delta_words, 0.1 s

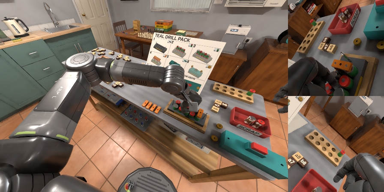R 441 266 197, 0 100 0, 47 0 88, 21, tips 15 22 124, 15 72 126, 6 44 74, -10 40 66, -21 39 59. L 189 388 263, 0 100 0, -97 0 -25, 8, tips 16 -32 124, 16 -63 125, 7 -46 63, -10 -43 56, -22 -42 51. Base. Head 18 40. Camera 417, -3 73 68, 100 4 0

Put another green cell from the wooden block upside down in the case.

R right 0 open 1t500500500i500500500m500500500r500500500l500501499 L down 4 close 8t501483495i502516494m500501501r500500500l500500500 B500500500
